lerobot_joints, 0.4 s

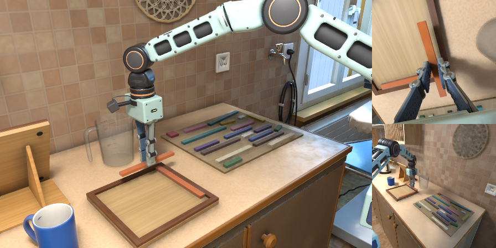R joints -18 56 9 58 -8 67 -54, 630 245 80, -1 0 -100, 98 -18 -1, 17. Torso joints 437. Base. Camera 38 783 513, 59 -71 -39, -77 -64 -1
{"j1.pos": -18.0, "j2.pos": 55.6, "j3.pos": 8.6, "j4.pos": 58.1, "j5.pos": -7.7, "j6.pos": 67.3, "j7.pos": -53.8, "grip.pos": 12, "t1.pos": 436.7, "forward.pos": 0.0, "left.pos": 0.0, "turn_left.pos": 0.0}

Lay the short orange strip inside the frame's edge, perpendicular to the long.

{"j1.pos": -22.8, "j2.pos": 64.6, "j3.pos": 8.4, "j4.pos": 43.5, "j5.pos": -8.4, "j6.pos": 72.3, "j7.pos": -51.3, "grip.pos": 9, "t1.pos": 436.8, "forward.pos": 0.0, "left.pos": 0.0, "turn_left.pos": 0.0}
